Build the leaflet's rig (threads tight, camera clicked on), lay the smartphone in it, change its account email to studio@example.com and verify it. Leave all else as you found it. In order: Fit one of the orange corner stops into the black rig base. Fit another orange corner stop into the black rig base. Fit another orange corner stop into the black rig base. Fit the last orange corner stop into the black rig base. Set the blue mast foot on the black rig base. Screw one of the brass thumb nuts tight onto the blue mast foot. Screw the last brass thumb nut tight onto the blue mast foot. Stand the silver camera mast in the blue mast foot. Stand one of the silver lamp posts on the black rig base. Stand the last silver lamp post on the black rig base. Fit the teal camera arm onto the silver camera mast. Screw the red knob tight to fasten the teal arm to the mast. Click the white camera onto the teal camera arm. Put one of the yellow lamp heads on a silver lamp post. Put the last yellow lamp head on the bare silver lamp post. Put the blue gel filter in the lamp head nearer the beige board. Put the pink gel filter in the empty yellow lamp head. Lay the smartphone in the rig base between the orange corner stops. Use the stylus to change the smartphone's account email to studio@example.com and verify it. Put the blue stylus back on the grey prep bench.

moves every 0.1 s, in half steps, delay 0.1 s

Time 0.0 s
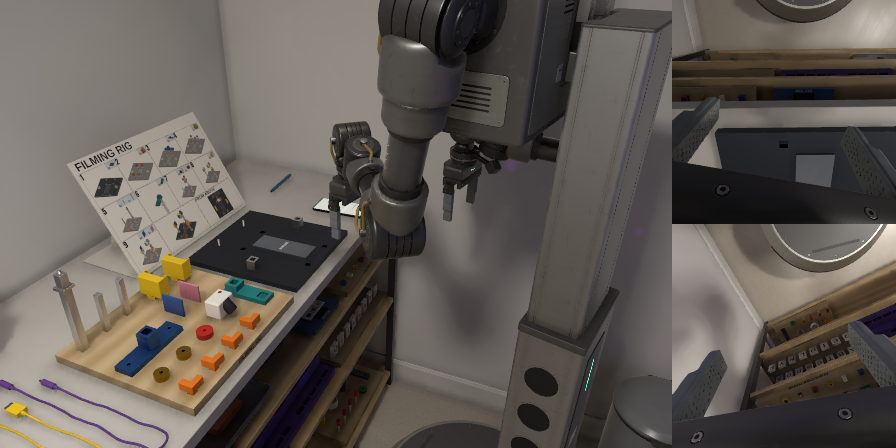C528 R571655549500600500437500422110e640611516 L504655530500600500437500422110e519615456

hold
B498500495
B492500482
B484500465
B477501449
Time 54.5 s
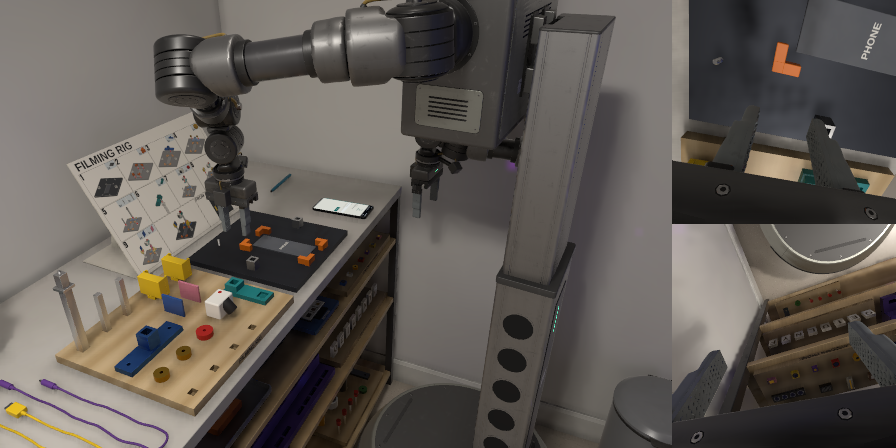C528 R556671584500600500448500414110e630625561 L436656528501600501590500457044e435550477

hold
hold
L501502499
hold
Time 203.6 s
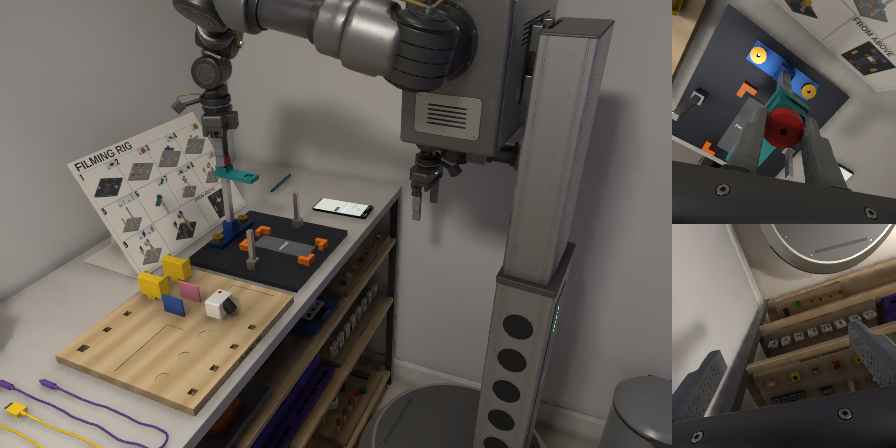C528 R556672584500600500448500414110e630628561 L428622554499600500515500599031e443523501

L504500499499618499500e501498501
L503500500499616499500e500502500
L501500499499616499500e500504503
L501500499497618497500e500502500
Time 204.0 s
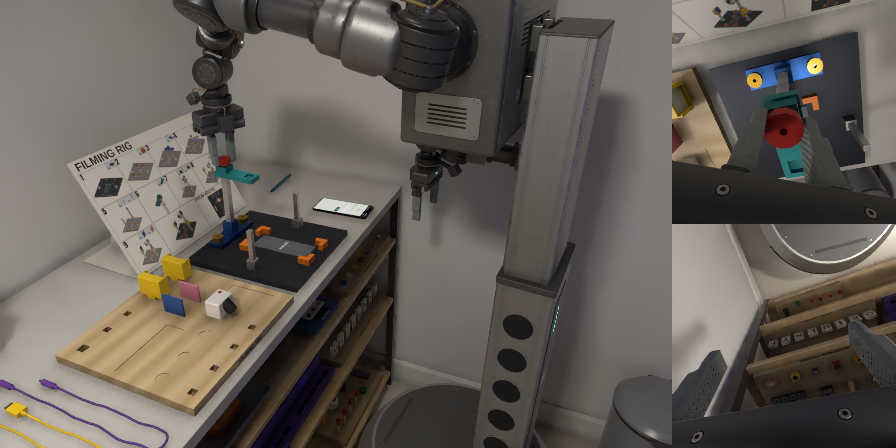C528 R556672584500600500448500414110e630628561 L428622554499600500585501553031e443523501

L501500499499618499500e499504499
L501500499499618499500
L501500499499618499500e501496501
L501500499499616499500e499502499
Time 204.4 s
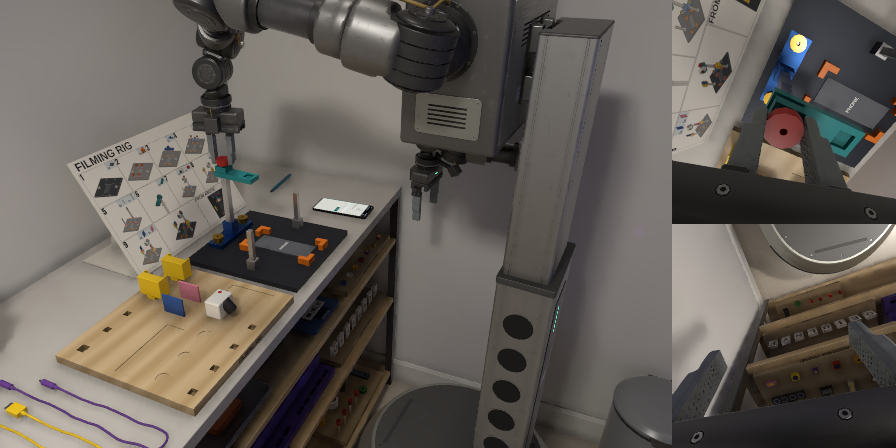C528 R556672584500600500448500414110e630628561 L428622554499600500595501469031e443522501

L501500499499616499500e501500504
L501500499499618499500
L501500499499610499500
L503500500499570499500
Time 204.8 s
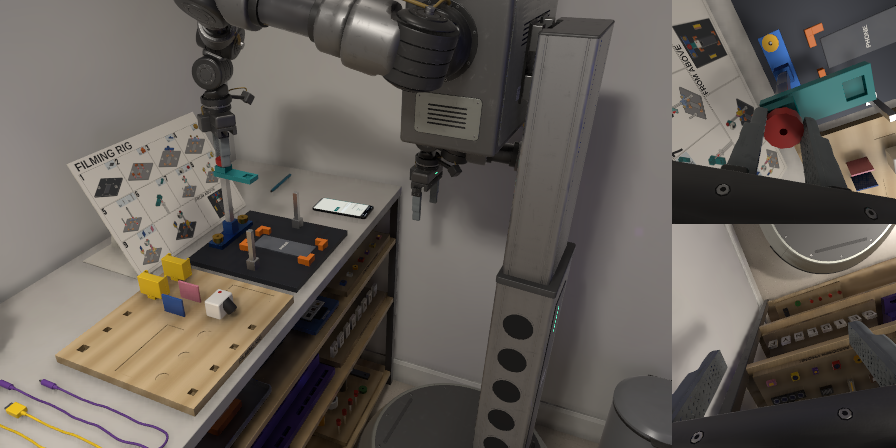C528 R556672584500600500448500414110e630628561 L428622554499600500539501408031e443521501

L503500500499526499500
hold
hold
L501500499500452497511
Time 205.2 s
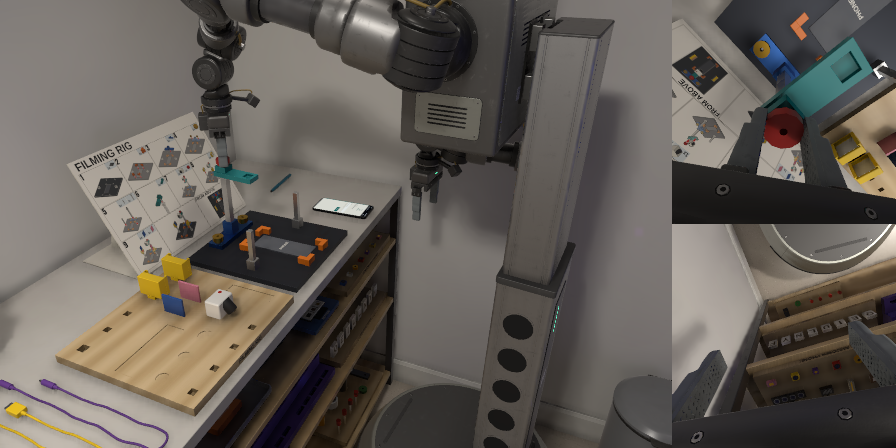C528 R556672584500600500448500414110e630628561 L428622554499600500519500402031e445519502

L501500499500402497500
L501500499500382497500
L500500500500382497500
L500498500500384500500
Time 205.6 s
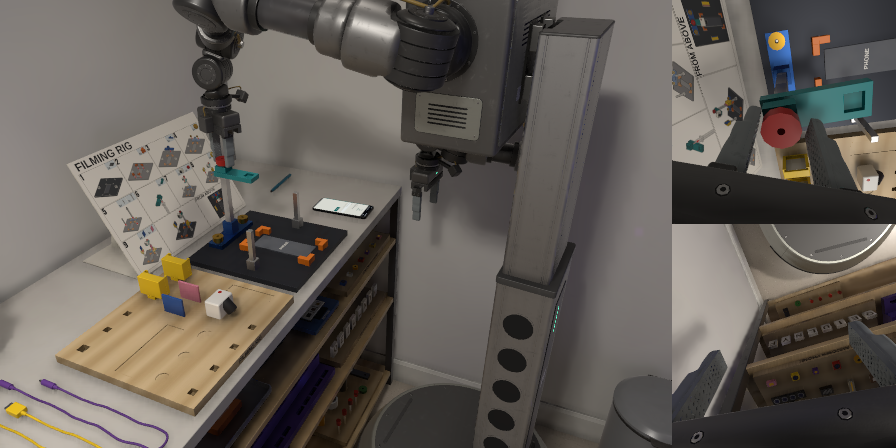C528 R556672584500600500448500414110e630628561 L428622554500600500576500435042e443523501

L499500499500384500500
L500500500500382500500
L500500500500382500500
L500500500500382500500e496518496
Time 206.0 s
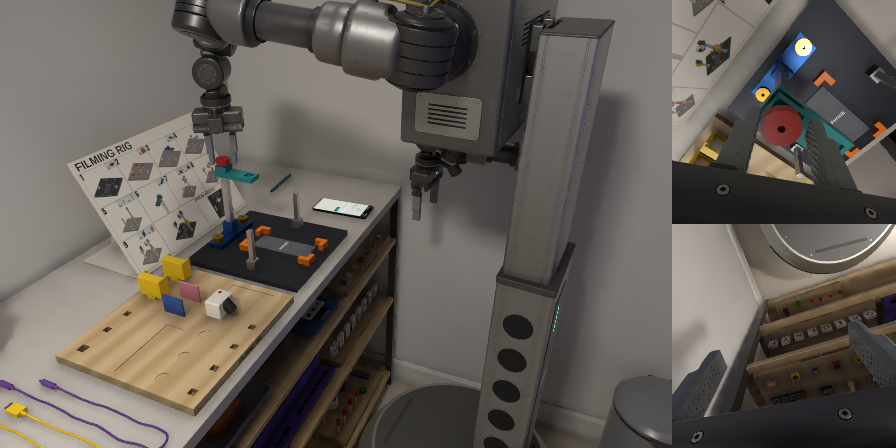C528 R556672584500600500448500414110e630628561 L428622554500600500599500515042e441529499

L500500500500384500500e499506499
L500500500500384500500e500500500
L500500500500384500500e500500500
L500500500500384500500e501496501
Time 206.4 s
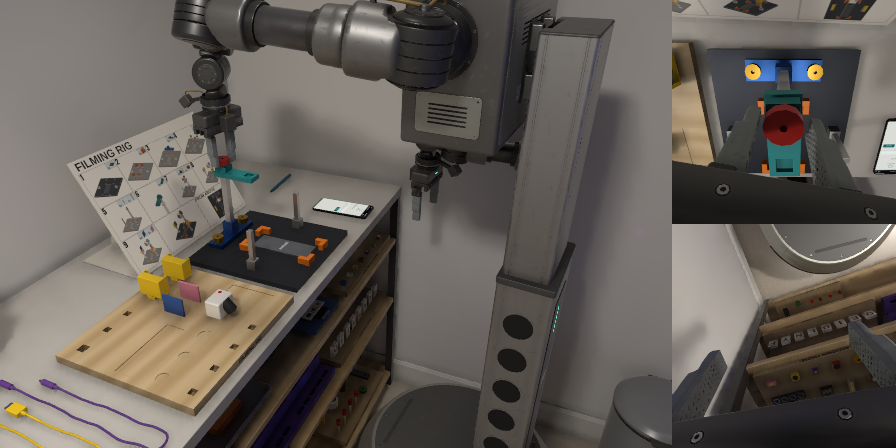C528 R556672584500600500448500414110e630628561 L428622554500600500552500585042e440531498

L500500500500384500500e501496501
L500498500500382500500e500500500
L500498500500382500500e500498500
L501500499500382500500e500500500
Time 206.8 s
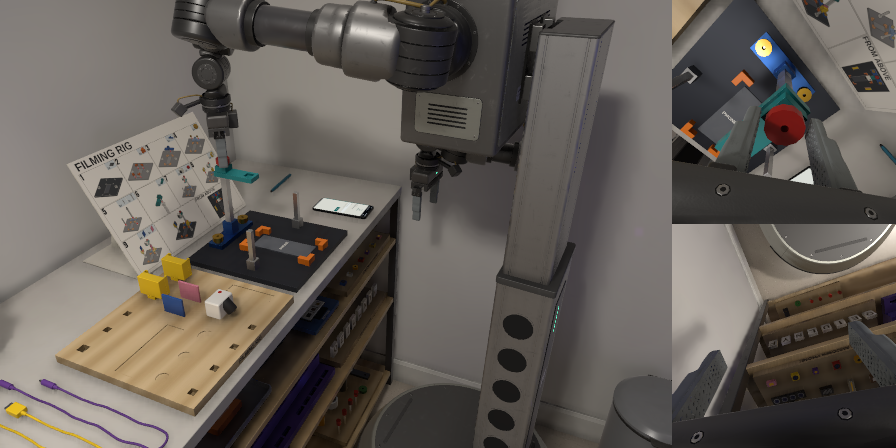C528 R556672584500600500448500414110e630628561 L428622554500600500470500595042e440531498

L501500499500382500500e500502500
L500500500500382500500e500502500
L500500500500382500500e500500500
L500500500500384500500e500500500
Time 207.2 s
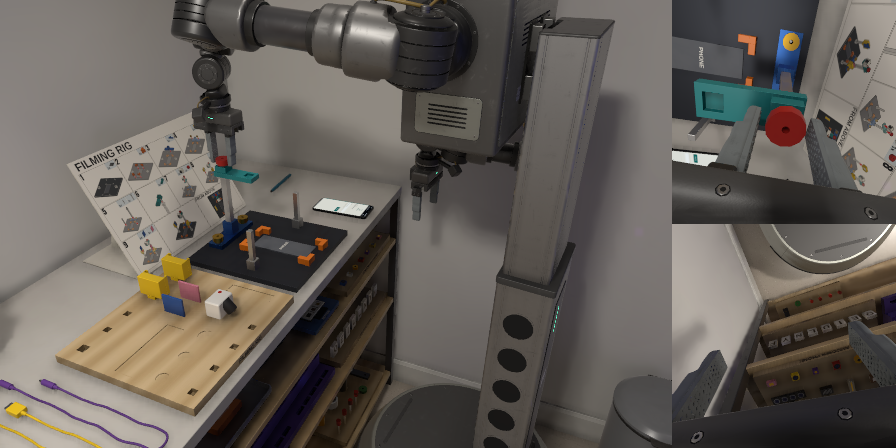C528 R556672584500600500448500414110e630628561 L428622554500600500408500538042e440531498

L500500500500384500500e499506499
L500500500501382499500e500500500
L500500500501382499500e500500500
L500498500500384500500e500500500
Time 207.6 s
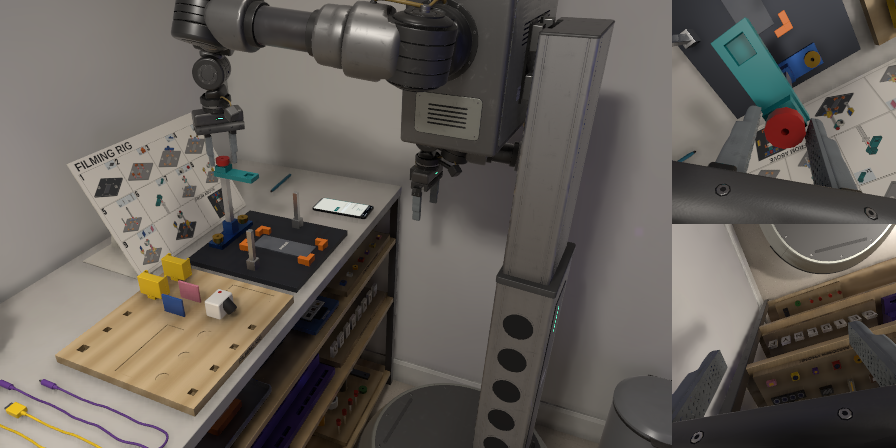C528 R556672584500600500448500414110e630628561 L428622554500600500411500455042e440532498

L501500499500398500460
L503500500500478500460
L500500500500566500460e504480504
L500500500500608500465
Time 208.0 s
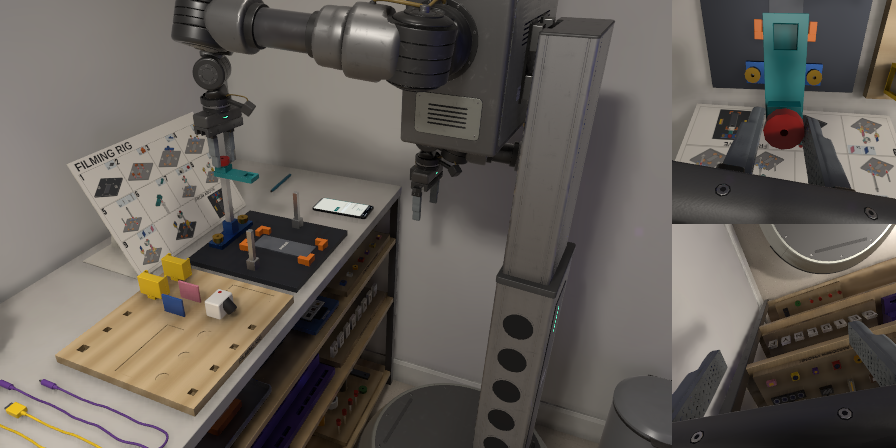C528 R556672584500600500448500414110e630628561 L428622554500600500435500424033e440532497

L500500500500616500500
L501500501500618500500
L501500501500618500500e510470510
L501500501500618500500
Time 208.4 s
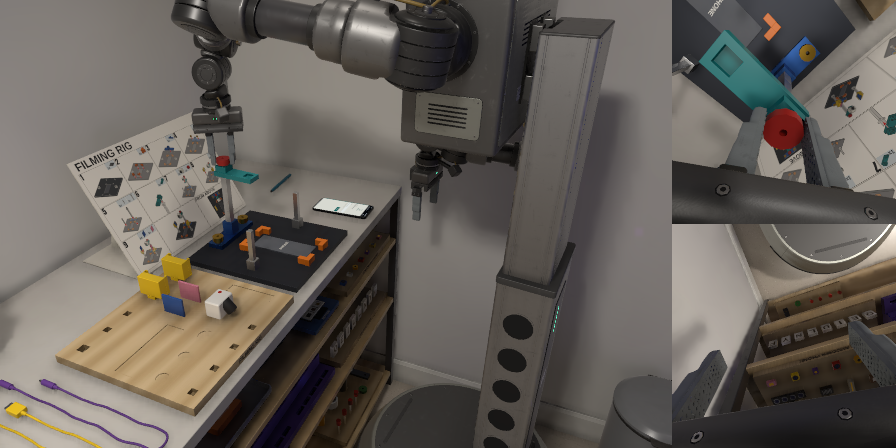C528 R556672584500600500448500414110e630628561 L428622554499600500400499499032e441527499

L501500501499618499500e506486506
L501500501499618499500
L501500499500616497500e500498500
L501500499501616499500e496504493
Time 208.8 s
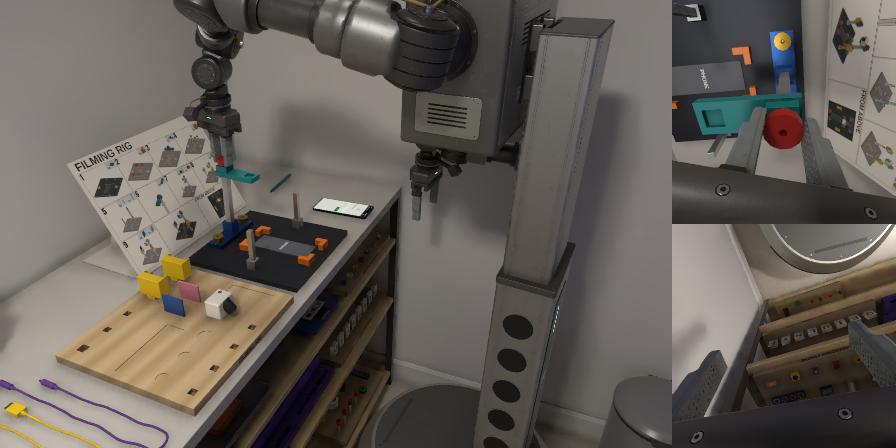C528 R556672584500600500448500414110e630628561 L428622554500600500435500576032e443523501

L501500499501618499500e497506497
L500500500500618500500e500500500
L501500501500618500500e500500500
L501500501501616499500e499502499
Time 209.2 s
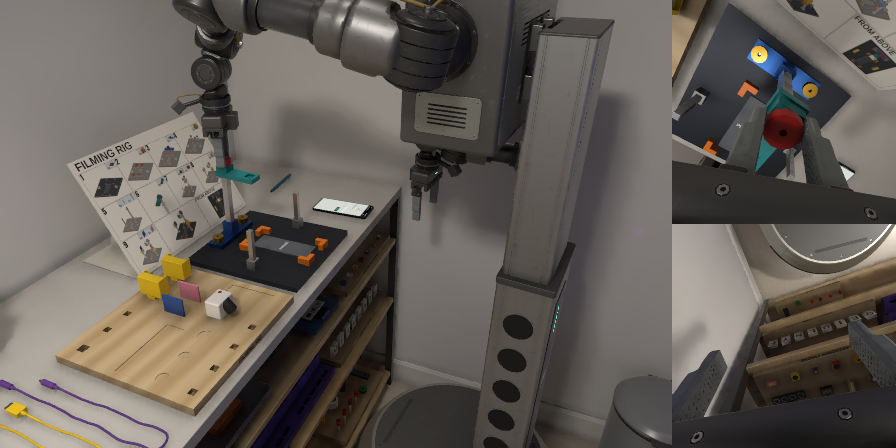C528 R556672584500600500448500414110e630628561 L428622554500600499515501599032e443523501

L503500500501618499500e499498496
L503500500501618499500e499498496
L503500500501616499500e497506497
L503500500500618497500e497502494
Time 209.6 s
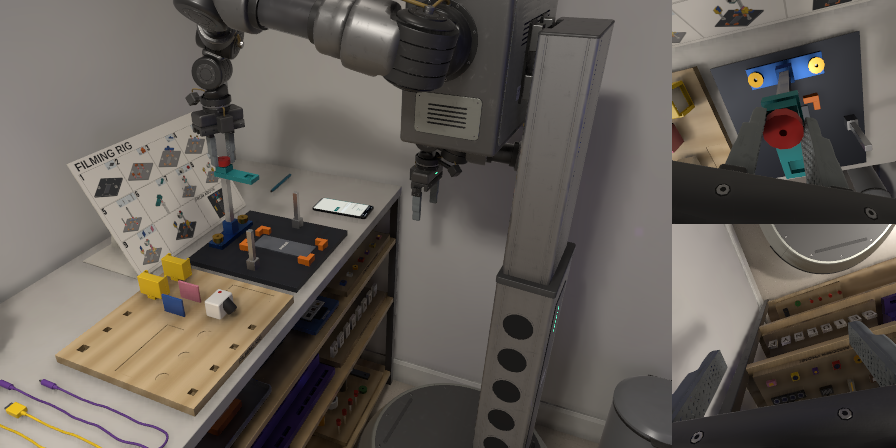C528 R556672584500600500448500414110e630628561 L428622554499600499585501553032e443523501

L503500500500618497500e499502499
L503500500500618497500e499502499
L503500500500616497500e497506497
L503500500499616496500
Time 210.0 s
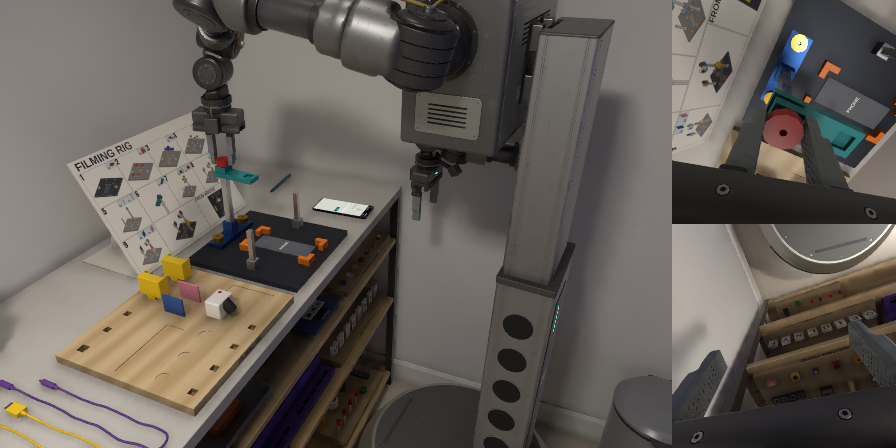C528 R556672584500600500448500414110e630628561 L428622554498600500595502469032e443523501

L501500499499618496500e500500500
L501500499499618499500
L501500499499600499510
L501500499499522499500
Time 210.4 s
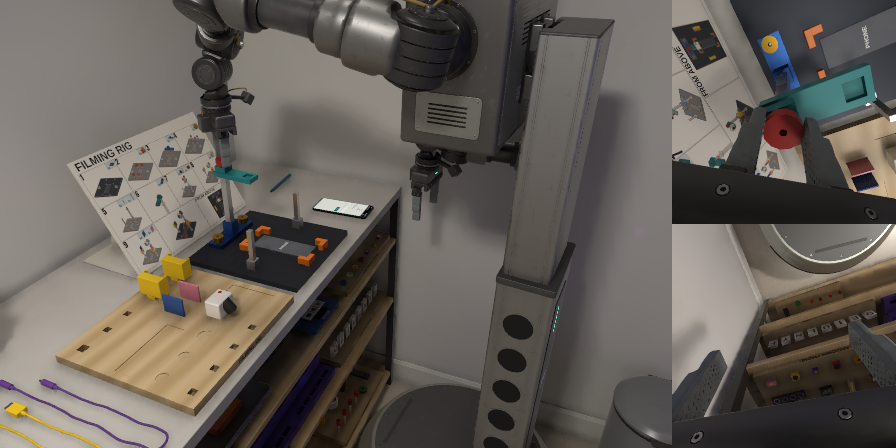C528 R556672584500600500448500414110e630628561 L428622554499600500540501408032e443522501

L501500499499436499500
L499500499500390500500
L497500500500382500500
L499500499500382500500
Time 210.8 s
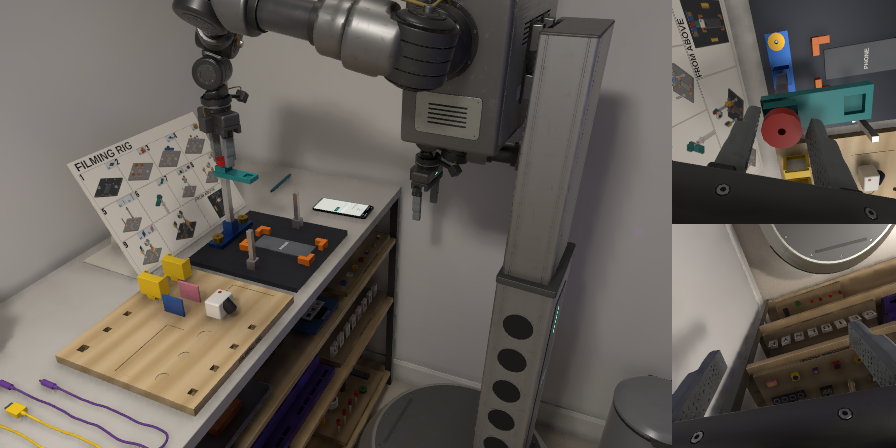C528 R556672584500600500448500414110e630628561 L428622554500600500576500435042e442524500

L500500500500384500500
L501500501500384500500
L500500500500384500500
L500500500500382500500e499508499
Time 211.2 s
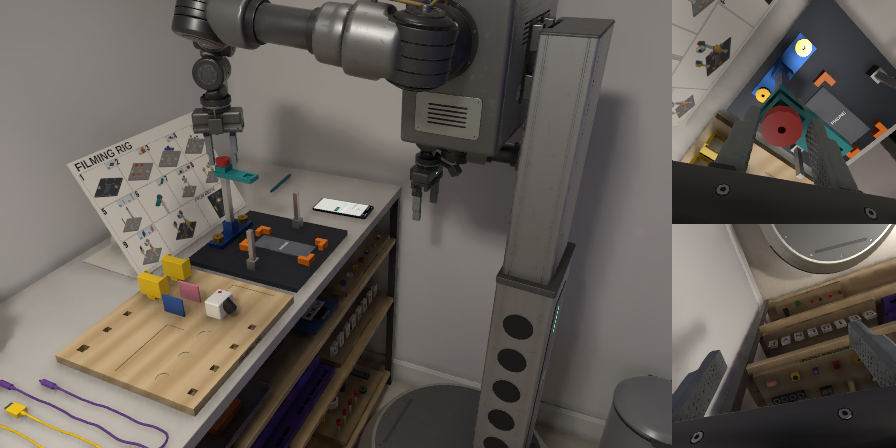C528 R556672584500600500448500414110e630628561 L428622554500600500599500515042e441530498

L501500499500384500500e501494501
L501498501500384500500
L500500500500382500500e500500500
L499500499500382500500
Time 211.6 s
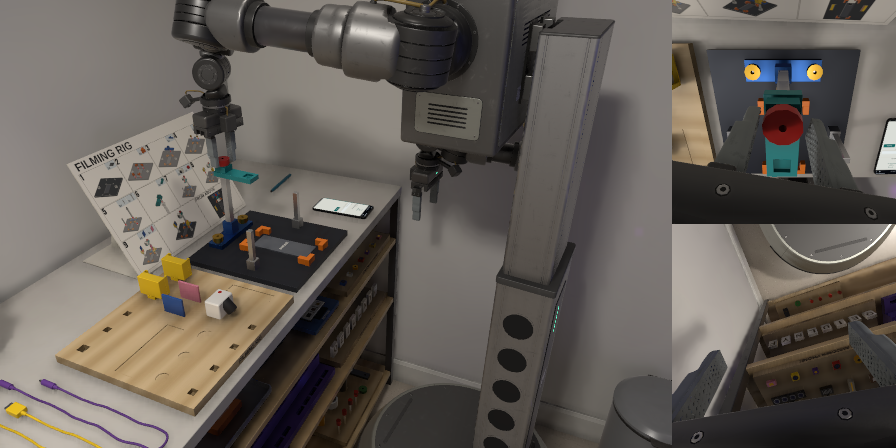C528 R556672584500600500448500414110e630628561 L428622554500600500553500585042e440532498

L500498500500384500500e500500500
L501502499499384499500e500500500
L500500500500384500500e501494501
L501500501500384500500e501494501
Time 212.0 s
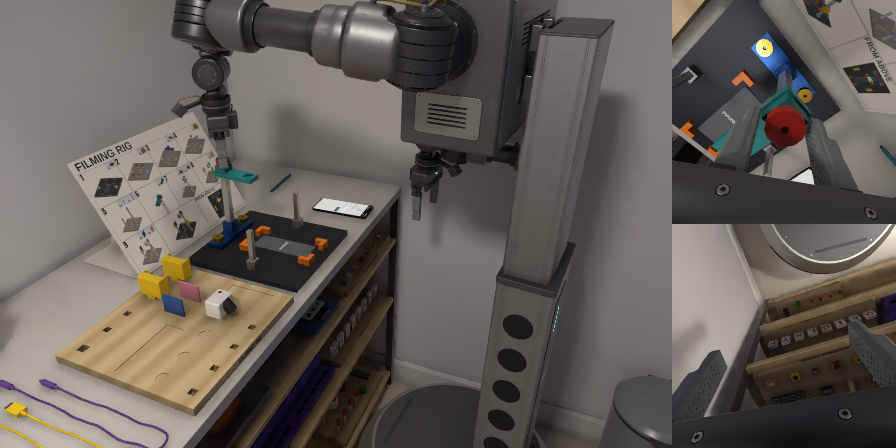C528 R556672584500600500448500414110e630628561 L428622554500600500470500595042e440532498

L500498500500382500500e500500500
L501500499500382500500e500500500
L500500497500382500500e500498500
L500500500500382500500e500502500
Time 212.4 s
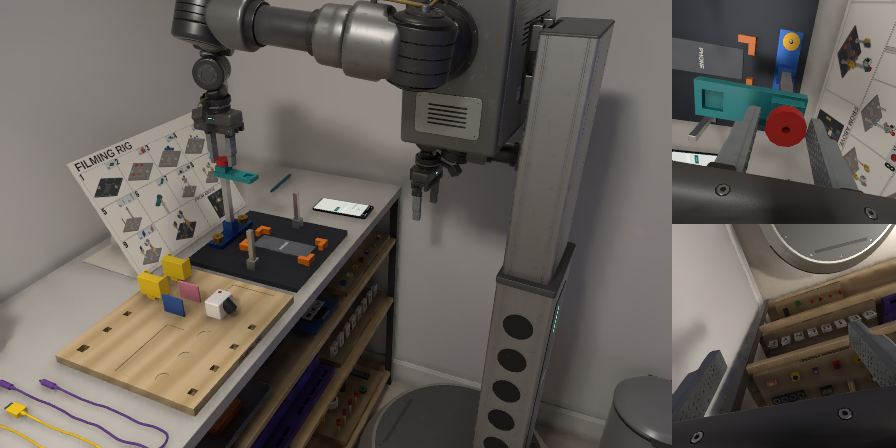C528 R556672584500600500448500414110e630628561 L428622554500600500408500538042e440531498

L500500500500384500500e500502500
L500500500500384500500e499506499
L500498500500382500500e500498500
L500500500500382500500
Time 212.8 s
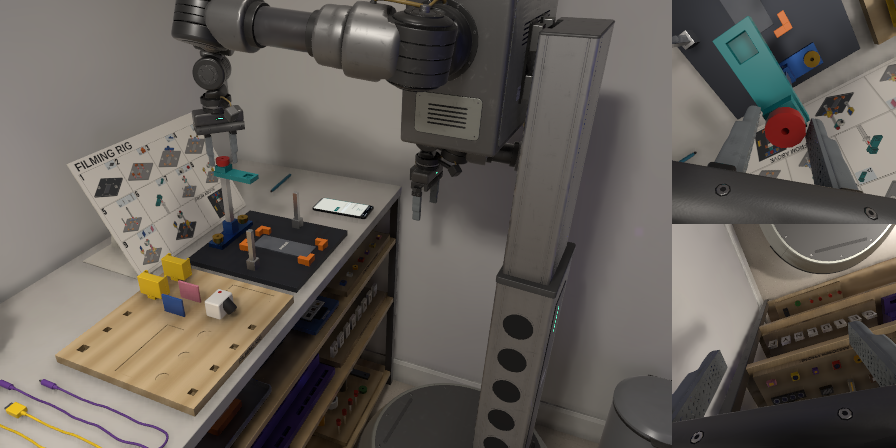C528 R556672584500600500448500414110e630628561 L428622554500600500411500455042e440532498

L501500501500390500500e499508499
L500500500501432499500
L500500500500474500500
L500500500500496500500
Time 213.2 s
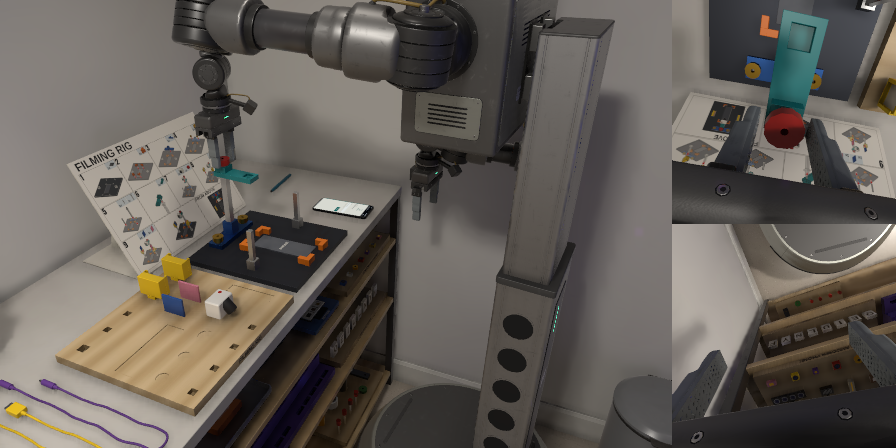C528 R556672584500600500448500414110e630628561 L428622554500600500454500411042e440533498

hold
L500500500500508500460
L501500499500548500460
L500500500500592500460e504476504
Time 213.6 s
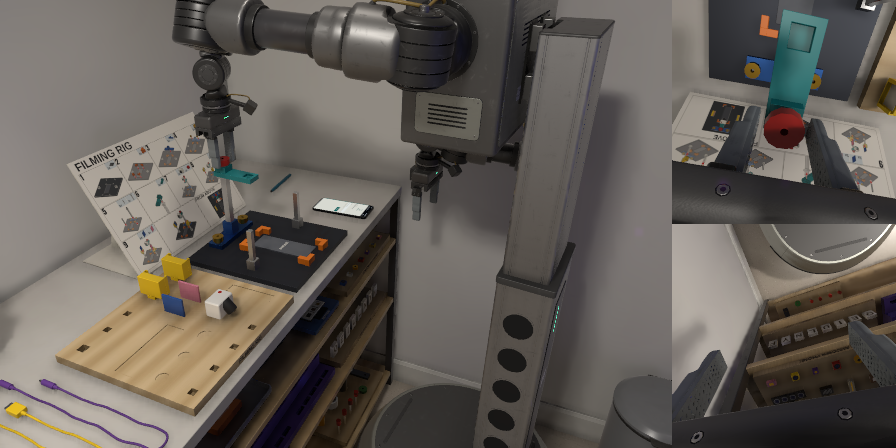C528 R556672584500600500448500414110e630628561 L428622554500600500449500414042e440533498

L500498500500612500500
L500498500500616500490
L501498501500618500490
L501498501500618500490e510470510
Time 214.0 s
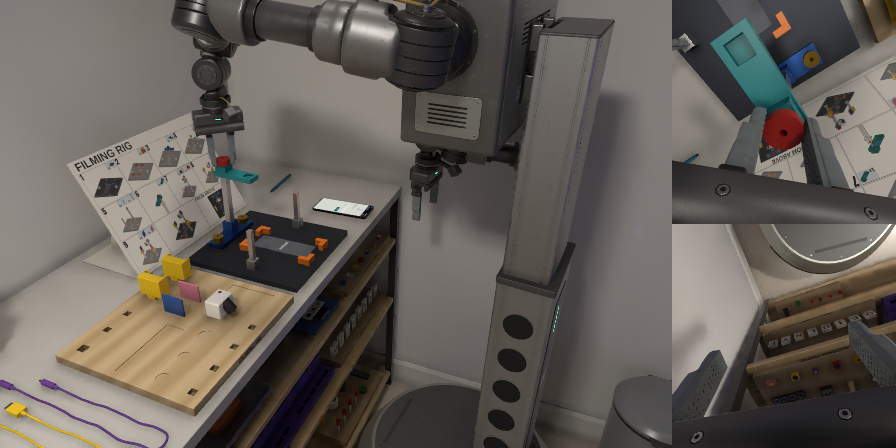C528 R556672584500600500448500414110e630628561 L428622554500600500402500478033e441528499

L503498500501618499500
L503498500501618499500e504482501
L503498500501616499500e500498500
L501498501500616497500e500502500
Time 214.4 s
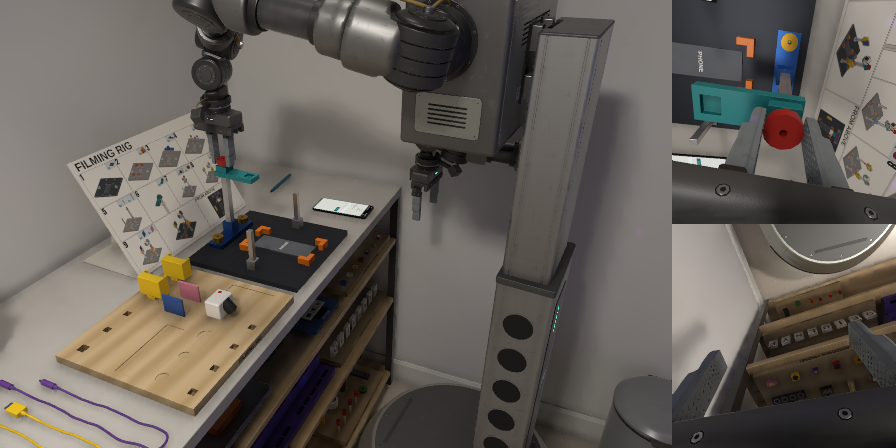C528 R556672584500600500448500414110e630628561 L428622554499600500420499560033e443523501

L500498500499618499500e500502500
L501500499500618500500e499502499
L503500500500618500500e499502499
L503500500500618500500
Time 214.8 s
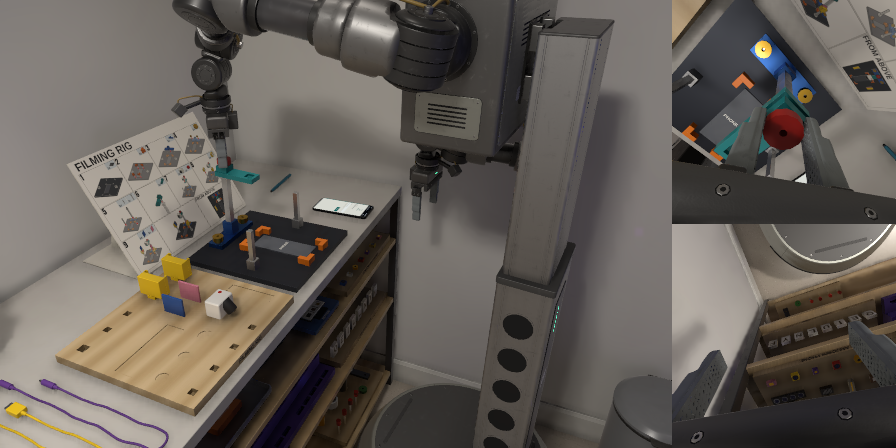C528 R556672584500600500448500414110e630628561 L428622554500600500493500600033e443524501

L503500500500618497500e500500500
L503500500500618497500
L501500499501618499500e499500499
L503500500501618499500e497502494
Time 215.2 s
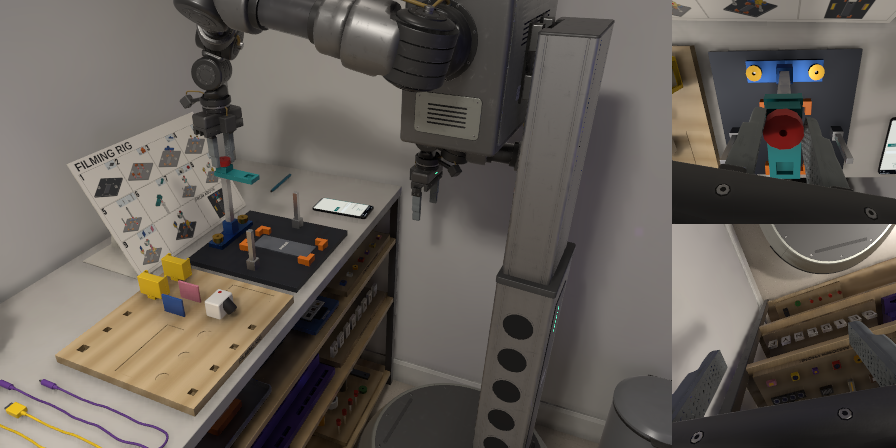C528 R556672584500600500448500414110e630628561 L428622554500600499572501570033e443523502

L503500500501616499500e497506497
L503500500500616497500e499502499
L503500500500618497500e497504497
L503500500500618497500e497506497
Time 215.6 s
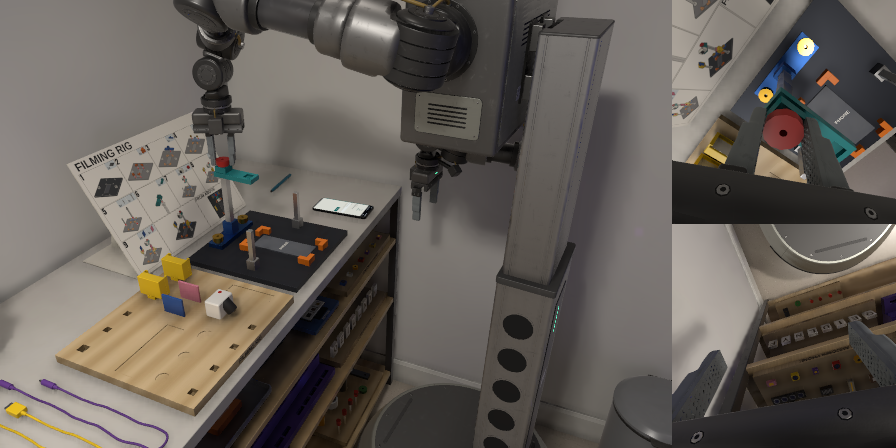C528 R556672584500600500448500414110e630628561 L428622554498600499600501491033e443523501

L503500500500618497500e499502499
L501500499499618496500e499500496
L501500499499618496500
L501500499499600499510
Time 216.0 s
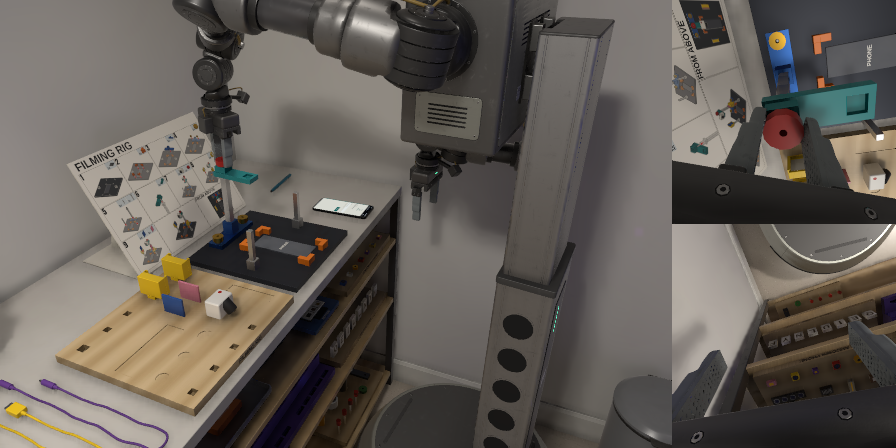C528 R556672584500600500448500414110e630628561 L428623554499600500557501418033e443523501

L501500499499522499500
L501500499499436499500
L500500500499392499500
L497500500500384500500
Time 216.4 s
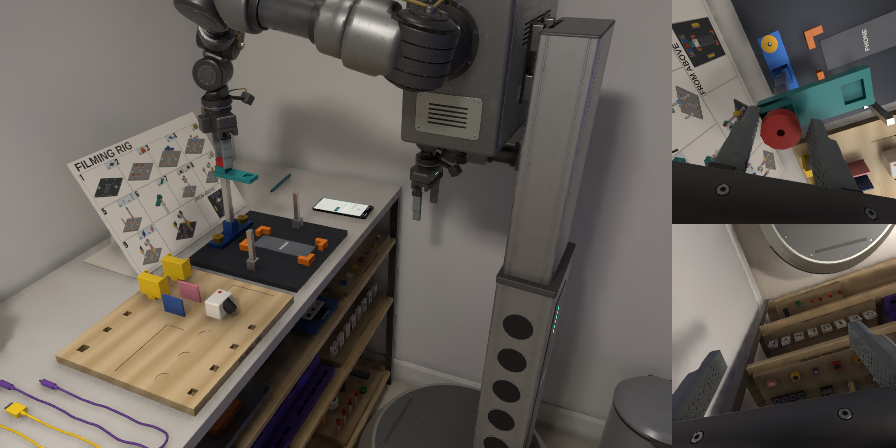C528 R556672584500600500448500414110e630628561 L428623554499600500560500420043e443523501

L499500499500382500500
L500498500500380500500
L501500501500382500500
L500500500500384500500
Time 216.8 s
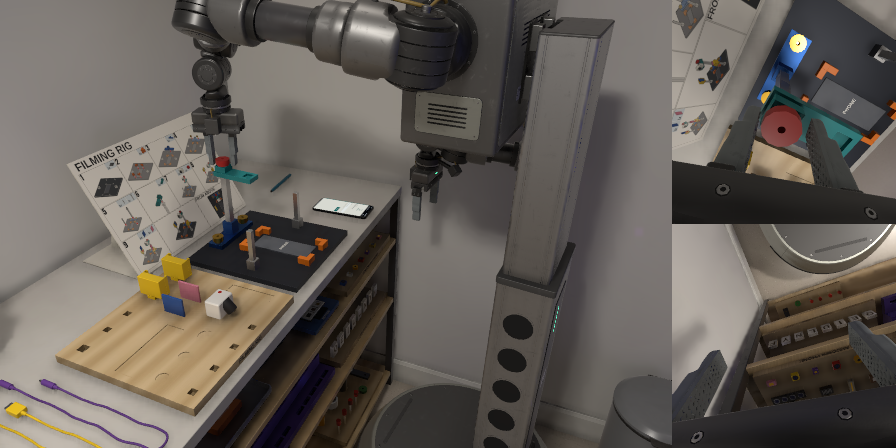C528 R556672584500600500448500414110e630628561 L428622554500600500600500494043e441529499

L500500500500384500500e496508493
L500500500500384500500e501494501
L500498500500384500500
L501500499500384500500e500500500
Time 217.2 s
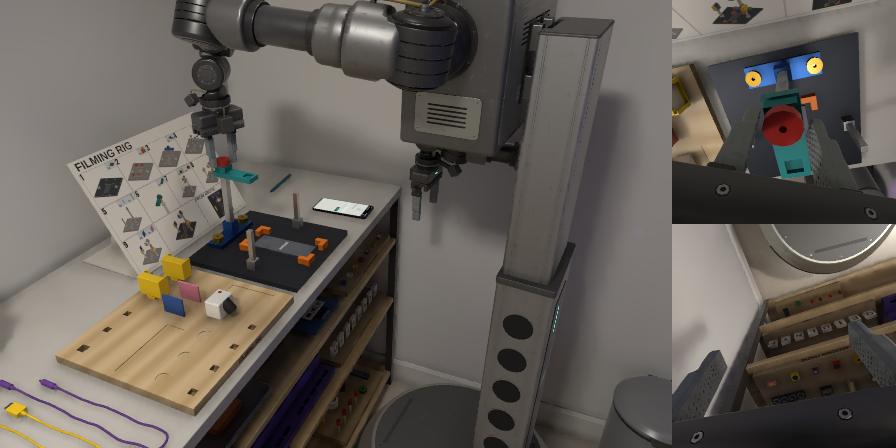C528 R556672584500600500448500414110e630628561 L428622554500600500570500571043e440531498

L501500499500382500500
L500498500500384500500e500500500
L499502499500382500500e500500500
L500500500500384500500e501494501
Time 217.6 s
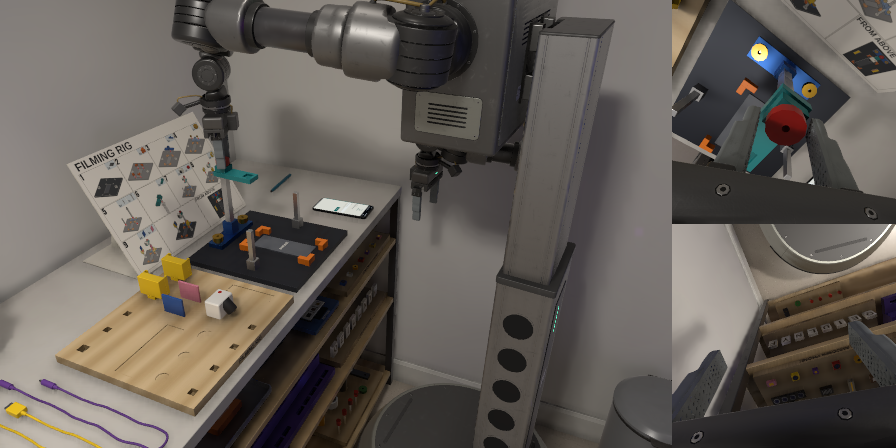C528 R556672584500600500448500414110e630628561 L428623554500600500491500600043e440532498

L503500500500382500500e501496501
L501498501500382500500
L500500500500382500500e500500500
L499500499499384499500e501490501
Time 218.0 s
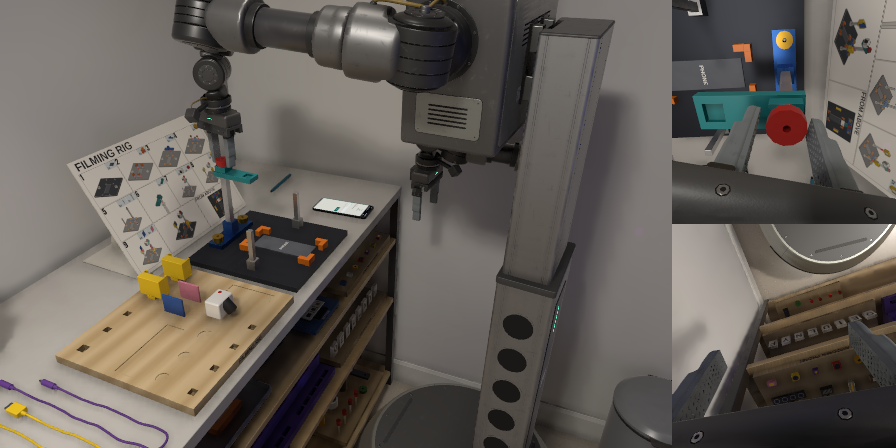C528 R556672584500600500448500414110e630628561 L428622554500600500418500558043e440532498

L500498500500382500500e500498500
L503500500500382500500e500500500
L501502499500382500500e500500500
L500500500500384500500e500500500
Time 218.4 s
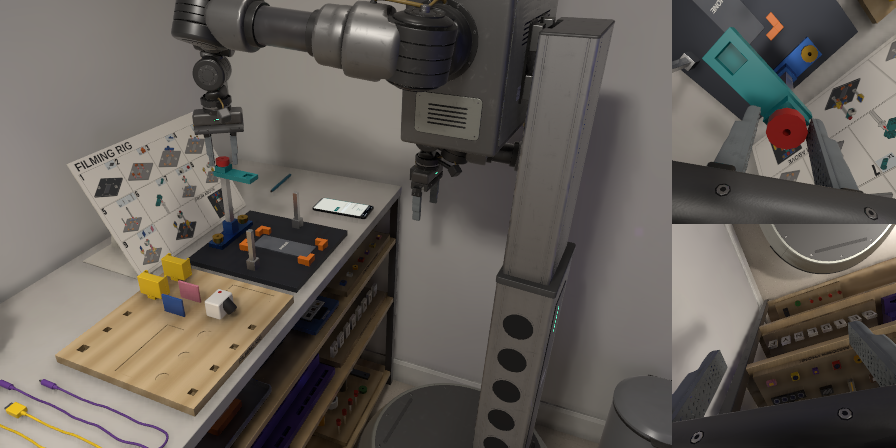C528 R556672584500600500448500414110e630628561 L428622554500600500403500475043e440532498

L500500500500384500500
L500500500500390500500e497514497
L500500500500430500500
L500500500500474500500
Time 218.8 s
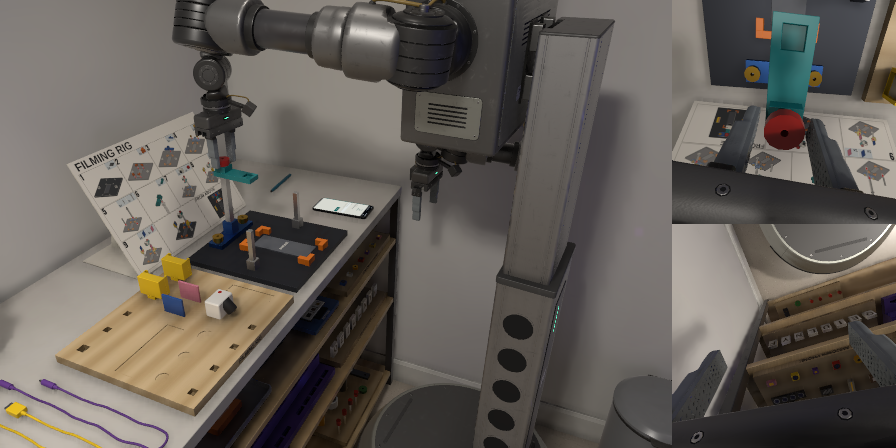C528 R556672584500600500448500414110e630628560 L428622554500600500451500413043e440533498

L500500500
hold
L500500500500508500460
L500500500501544499460e503484503
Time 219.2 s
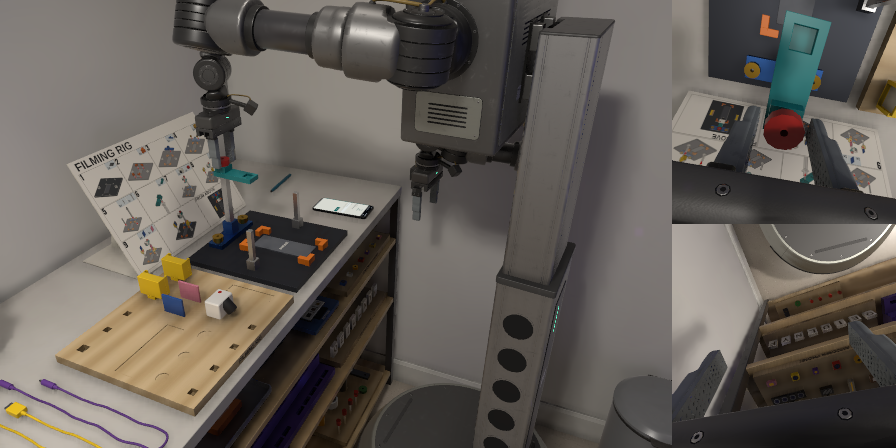C528 R556672584500600500448500414110e630628561 L428622554500600500454500411043e440534498

L500498500501584499460
L500498500500604500463
L501498501500610500500
L501498501500610500500e508470509
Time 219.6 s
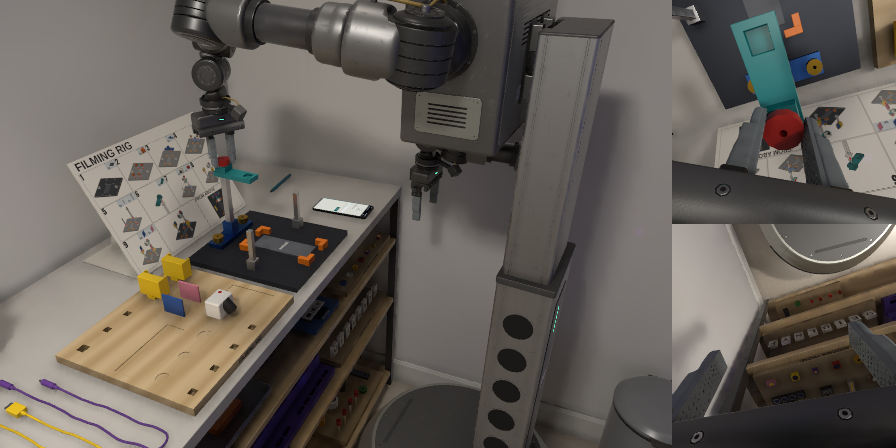C528 R556672584500600500448500414110e630628561 L428623554500600500412500453032e441530498

L501498501500608500500
L503498500500610500500
L503498500501608499500
L501498501501610499500e501490499
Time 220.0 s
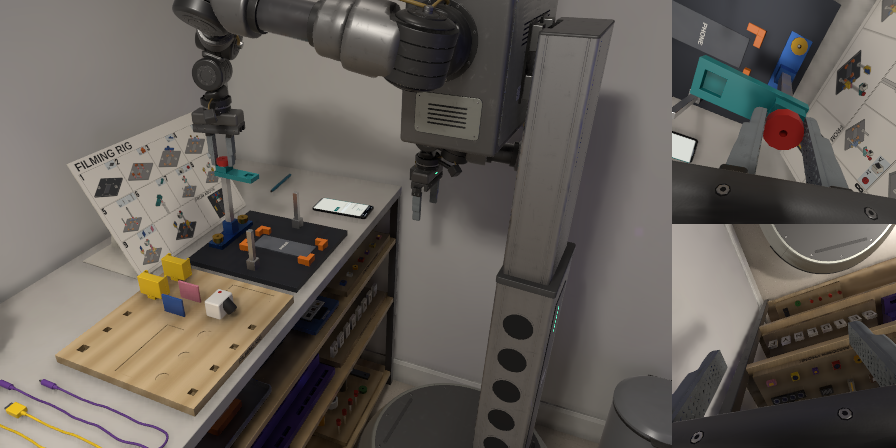C528 R556672584500600500448500414110e630628561 L428623554499600500405499531032e442525501

L503498500500610497500e500500500
L501498499499610499500e499504499
L501498499499608499500
L501498499499608499500e500500500
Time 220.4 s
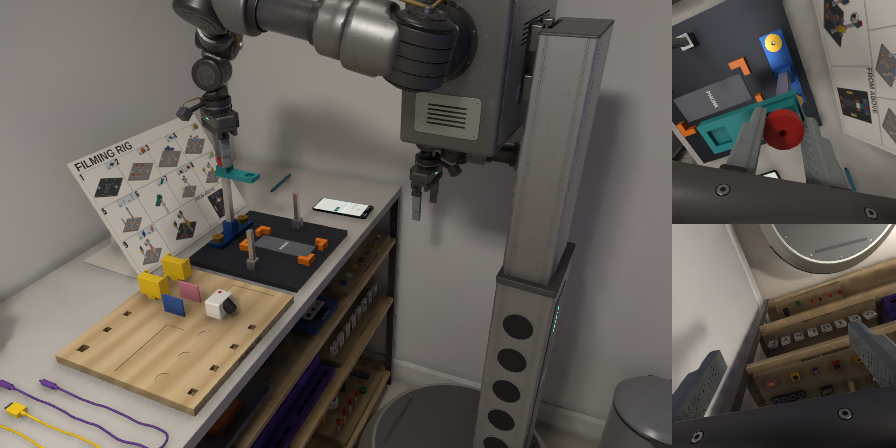C528 R556672584500600500448500414110e630628561 L428623554500600500457500590032e443524501

L501498499500608500500
L501498499500608500500e500500500
L501498499500608500500e499504499
L503498500500608500500e499502499
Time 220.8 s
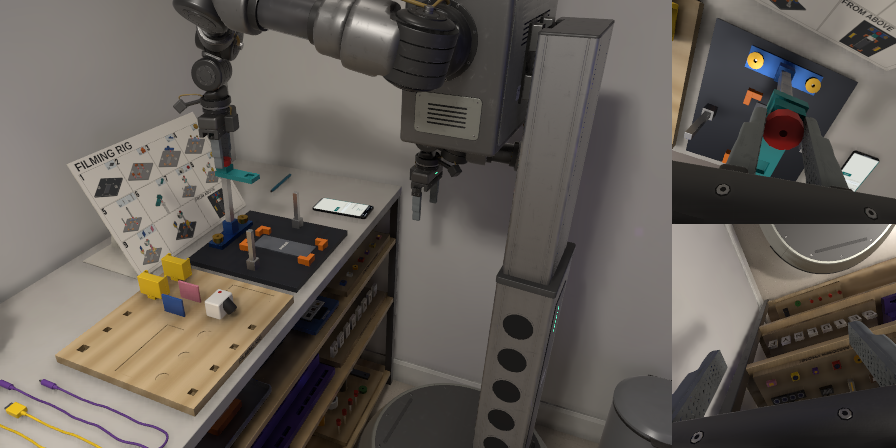C528 R556672584500600500448500414110e630628561 L428623554500600500535501594032e443523501

L503498500501604499500e500498500
L503498500501584499500
L503498500501562499500e499502499
L501498501500552497500e496510496
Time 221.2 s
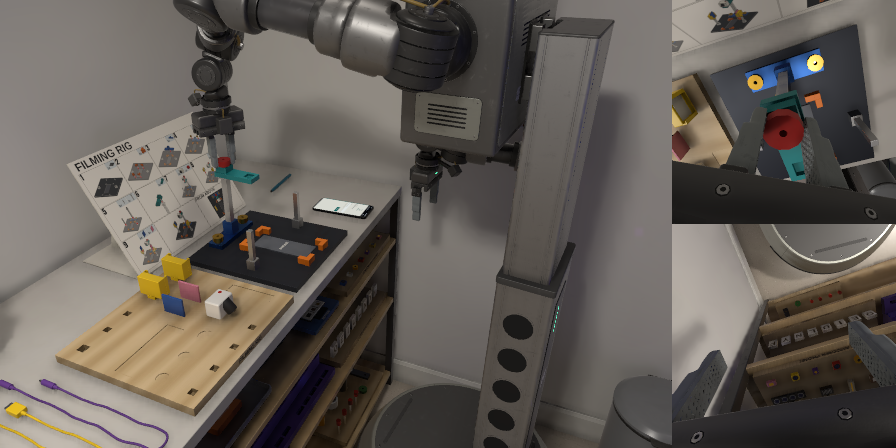C528 R556672584500600500448500414110e630628561 L428623554499600500586501551032e443523501

L501498501500550497500
L503498500501548499500
L503498500501548499500e497502494
L503498500501550499500
